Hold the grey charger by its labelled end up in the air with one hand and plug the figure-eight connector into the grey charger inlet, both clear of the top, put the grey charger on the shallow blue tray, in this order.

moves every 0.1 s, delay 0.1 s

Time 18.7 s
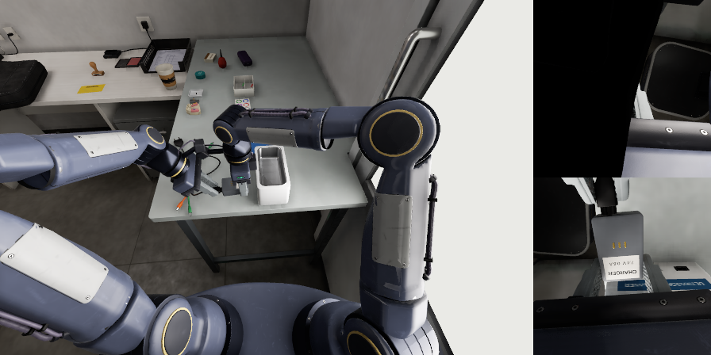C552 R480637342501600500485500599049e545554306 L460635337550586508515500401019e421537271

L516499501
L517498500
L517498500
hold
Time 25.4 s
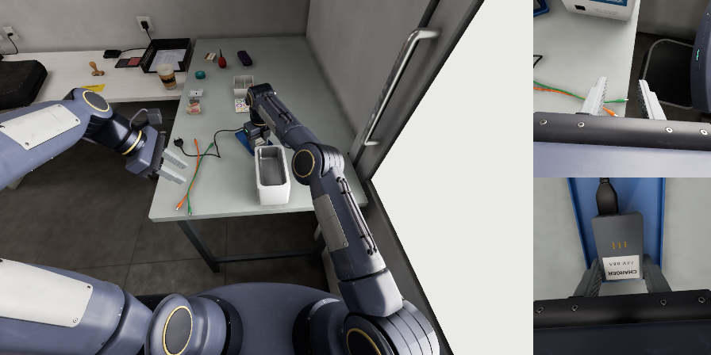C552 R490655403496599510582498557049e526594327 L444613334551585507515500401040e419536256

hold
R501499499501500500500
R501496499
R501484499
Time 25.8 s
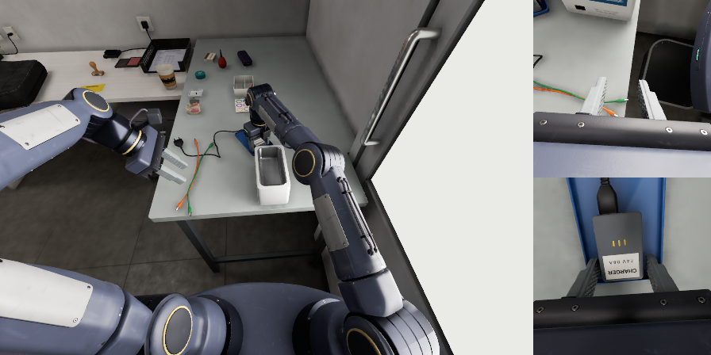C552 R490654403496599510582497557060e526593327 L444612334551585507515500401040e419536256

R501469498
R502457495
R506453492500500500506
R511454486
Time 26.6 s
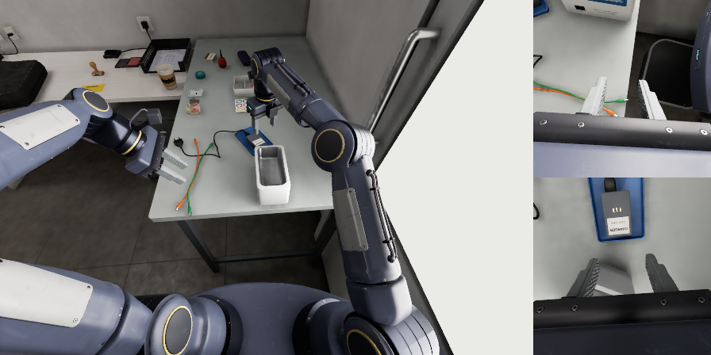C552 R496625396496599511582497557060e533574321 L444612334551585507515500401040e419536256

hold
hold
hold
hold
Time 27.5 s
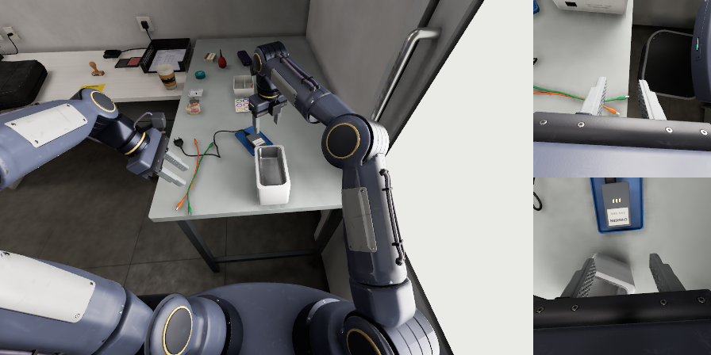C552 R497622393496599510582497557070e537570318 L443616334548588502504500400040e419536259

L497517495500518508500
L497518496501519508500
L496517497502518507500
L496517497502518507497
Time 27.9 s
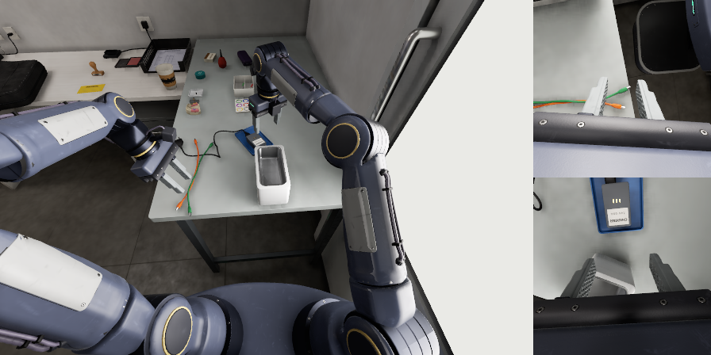C552 R497622393496599510582497557070e537570318 L441623332538592491478500402037e420537265

L497517497502518508500
L497517497503518508500
L497517497504518507500
L496517497504519506497
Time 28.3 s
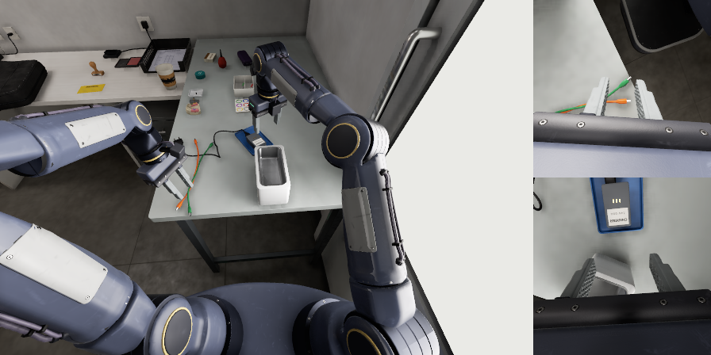C552 R497622393496599510582497557070e537570318 L440630332525596487454500411034e420537270

L496518498504519506500
R501499499 L496517498505518506500
L497516498505518506500
L497517498506518505497
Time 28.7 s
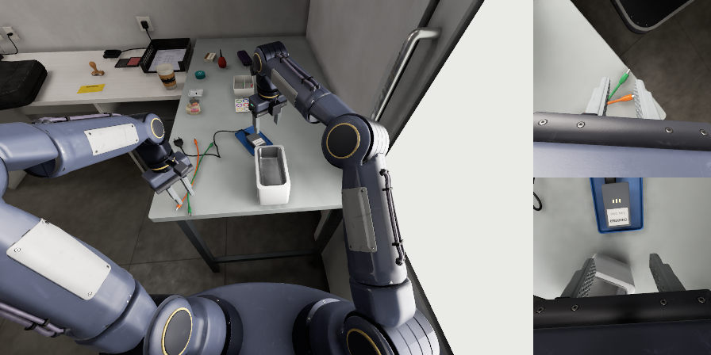C552 R497622393496599510582497557070e537570318 L438639331512599488429500429031e421538273

L497517499506518505500
L497517499506518505500
L498516499506518504500
L498514499506516503500
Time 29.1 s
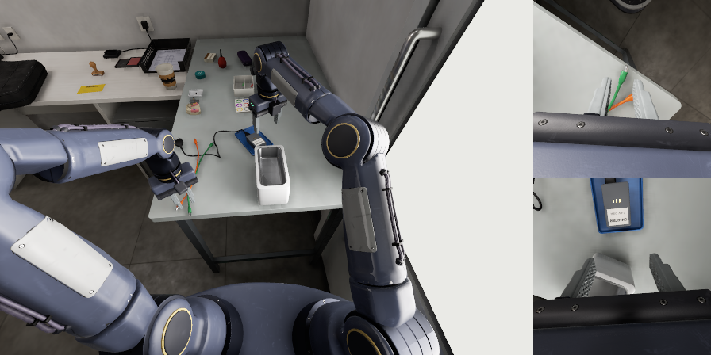C552 R497622393496599510582497557070e537570318 L436645331504600493415500447028e421538274

L498511499505513503500
L498509500504510502497
L499505500503506501497
L500501499501502500497
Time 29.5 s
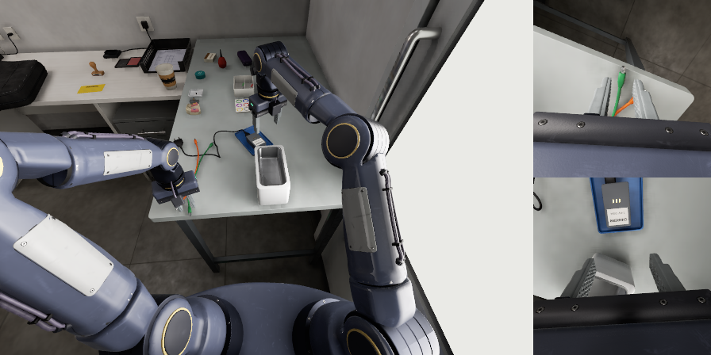C552 R497622393496599510582497557070e537570318 L435650331500600499407500462028e421539275

L501499499500500500497
L501499499500500500500
hold
hold
L500507500500499500500
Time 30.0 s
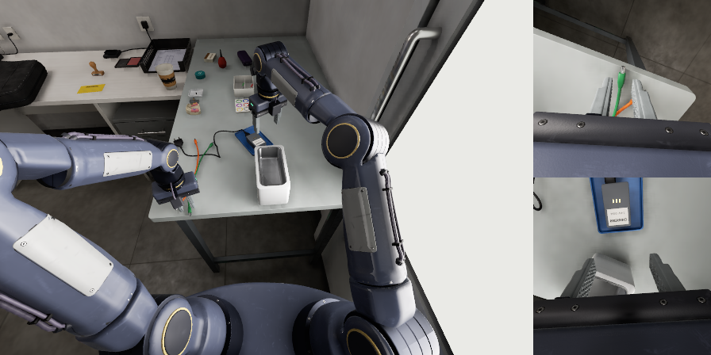C552 R497622393496599510582497557070e537570318 L436650331500600500407500464025e421539275

L500514500500497500500
L500516500
L501512499501498500500
L501506499
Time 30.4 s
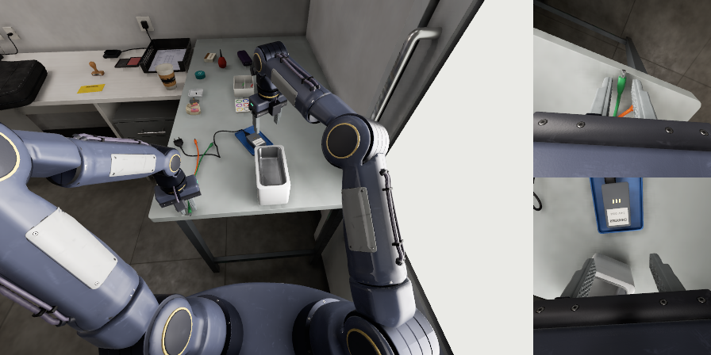C552 R497622393496599510582497557070e537570318 L435655331500600499408500461025e421540279

hold
hold
L500499499500500500475
hold
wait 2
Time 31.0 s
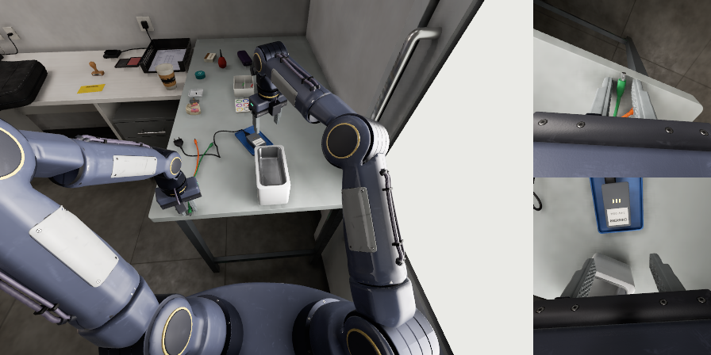C552 R497622393496599510582497557070e537570318 L435657331500600500408500460024e422540280

hold
hold
hold
hold
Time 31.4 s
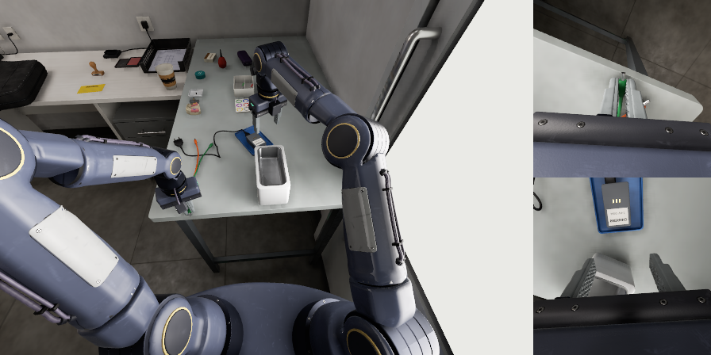C552 R497622393496599510582497557070e537570318 L435656331500600500408500460009e422540280

hold
L511495503500496501500
L521491507500493501500
L528493511500492500500
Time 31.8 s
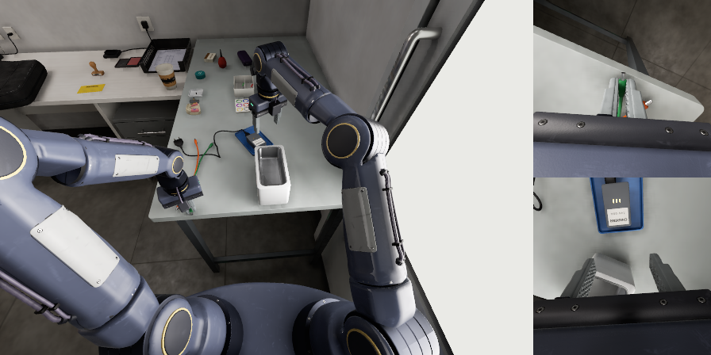C552 R497622393496599510582497557070e537570318 L439655333499600500410499456009e423540281

L528500512500492500500
L524505511500493500500
L519506508500494500500
L511504504
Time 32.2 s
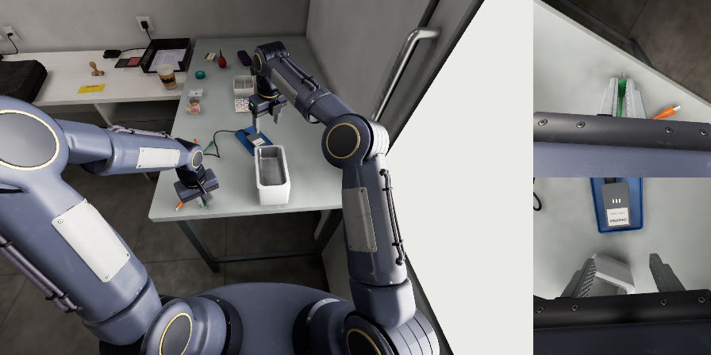C552 R497622393496599510582497557070e537570318 L449656337499600500415499447009e428541287

L504501501
hold
hold
hold
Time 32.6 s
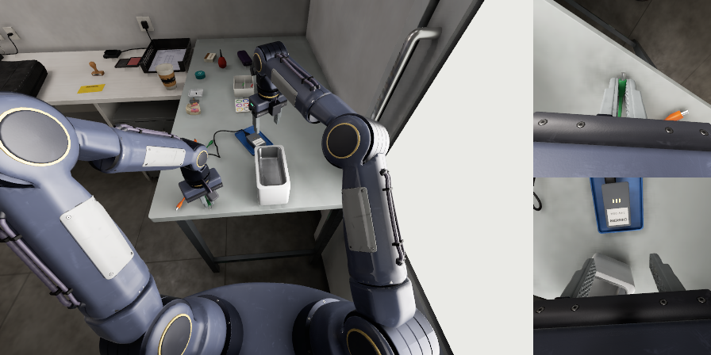C552 R497622393496599510582497557070e537570318 L450657338500600500416500446009e429542288

hold
hold
hold
L501499499500500500519
hold
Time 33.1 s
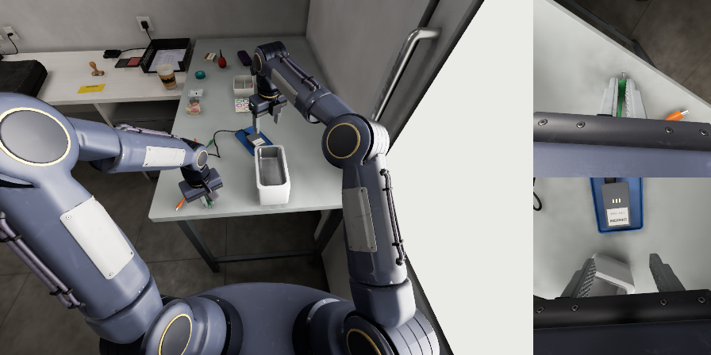C552 R497622393496599510582497557070e537570318 L450657338500600500416500446009e429542288

hold
hold
hold
L500500499
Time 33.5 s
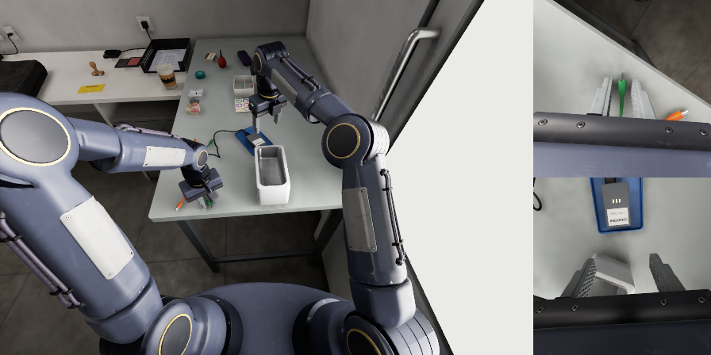C552 R497622393496599510582497557070e537570318 L450656338500600500416500446028e429542288

hold
L500491499
L500477499
L499463498
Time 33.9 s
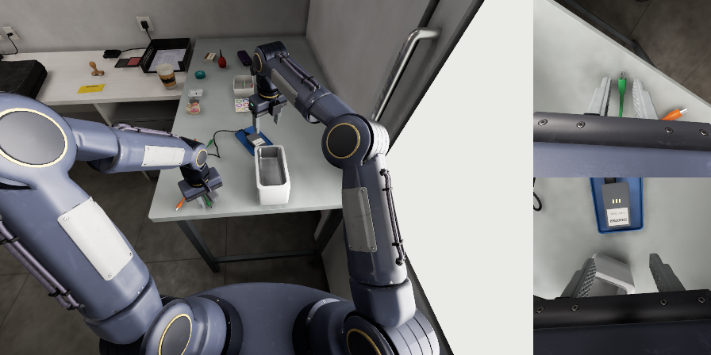C552 R497622393496599510582497557070e537570318 L450653338500600500416500446028e428540285

L497456497501500500507
L492453496
L488455493500500500512
L485459492
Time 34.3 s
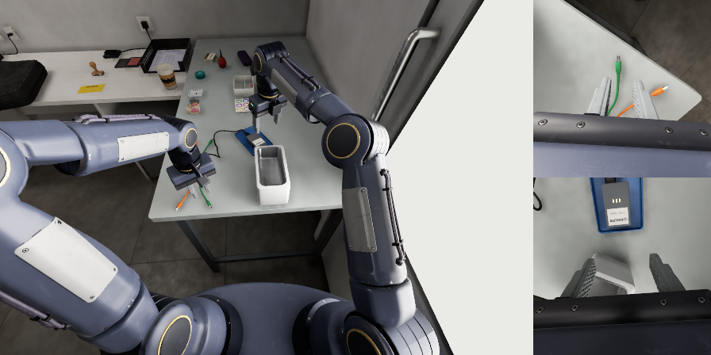C552 R497622393496599510582497557070e537570318 L447635336500600501416500446031e424537272

L486463492
L490475494
L495488497
hold
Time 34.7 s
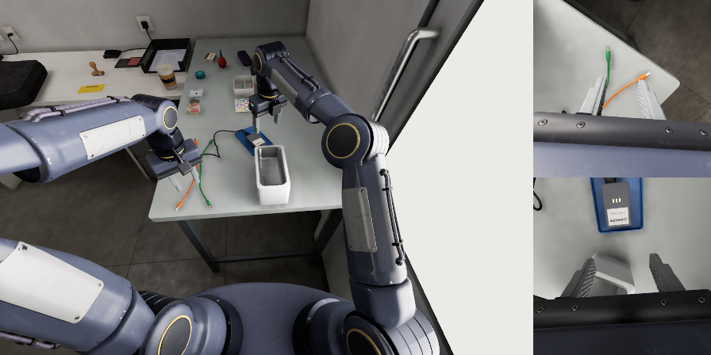C552 R497622393496599510582497557070e537570319 L442624334500600500416500446040e422536264

hold
L501500499
hold
hold
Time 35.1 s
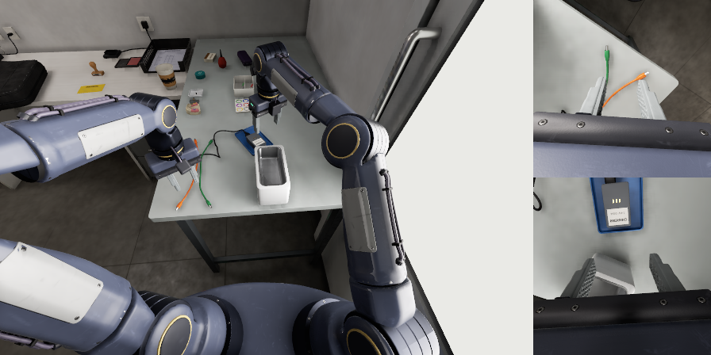C552 R497622393496599510582497557070e537570318 L442624334500600500416500446040e422536264

hold
hold
hold
hold
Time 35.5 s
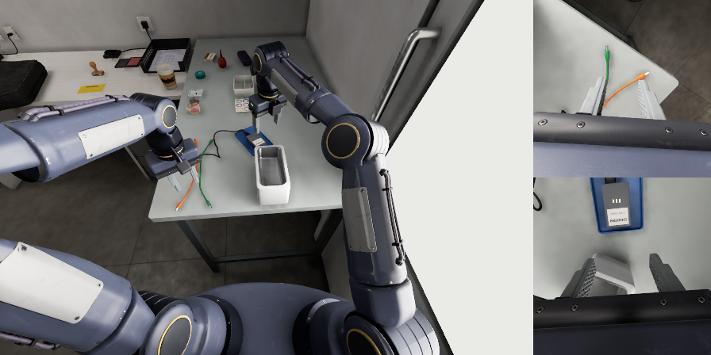C552 R497622393496599510582497557070e537570318 L442624334500600500416500446040e422536264

done
